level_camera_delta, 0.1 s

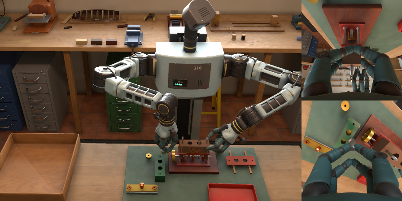R 63 1008 1064, 1 100 0, 85 -1 53, 5, tips 19 -9 131, 19 12 132, -19 5 130, -19 -5 130. L 260 1044 1108, -67 74 1, -2 0 -100, 0, tips 19 9 126, 19 -2 123, -19 -26 131, -19 26 131. Base. Camera 2026, 0 59 81, 100 0 0

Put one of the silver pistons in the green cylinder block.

R485532503500500501495t499522488i500464476m500471479r500530479 L500500500500500500505t500507502i500491504m500519494r500482494 B500500500
